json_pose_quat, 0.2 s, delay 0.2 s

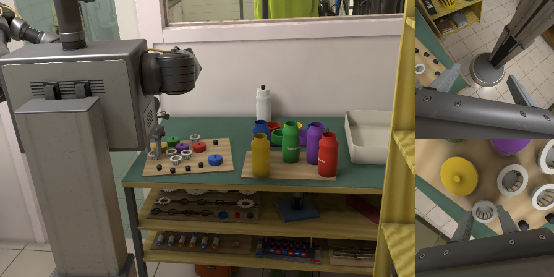R 543 -42 43, 0 0 -100, -47 -88 0, 48. L 326 81 288, -49 -42 -77, -65 76 0, 95. Base. Camera -1056 -476 830, 90 11 -41, 9 -99 -7
{"right": {"position": [0.543, -0.042, 0.043], "rotation": [0.000, -0.970, 0.244, 0.002], "gripper": 0.048}, "left": {"position": [0.326, 0.081, 0.288], "rotation": [0.320, 0.323, -0.882, 0.119], "gripper": 0.095}, "base": [0.000, 0.000, 0.000]}

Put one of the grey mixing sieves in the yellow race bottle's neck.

{"right": {"position": [0.541, -0.049, 0.062], "rotation": [0.000, -0.971, 0.239, 0.003], "gripper": 0.044}, "left": {"position": [0.327, 0.081, 0.288]}}
